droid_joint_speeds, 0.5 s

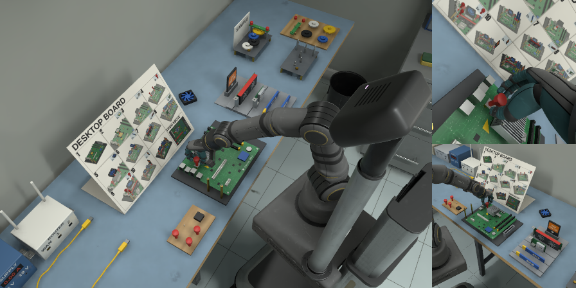R joints -64 11 -39 125 6 11 5, 443 185 70, -1 -1 -100, 95 30 -1, 25, tips 13 20 105, 20 58 106, 5 58 106. Torso joints 524. Base. Camera -167 651 1157, 45 -41 -79, -67 -74 0

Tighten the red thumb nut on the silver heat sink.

[1.20, 0.16, 0.91, -0.25, 1.24, 0.68, -2.43, 0.68, 0.000, 0.000, 0.000, 0.000, 0.000, 0.000, 0.000, 0.000, 0.000, 0.000, 0.000, 0.000, 0.000]
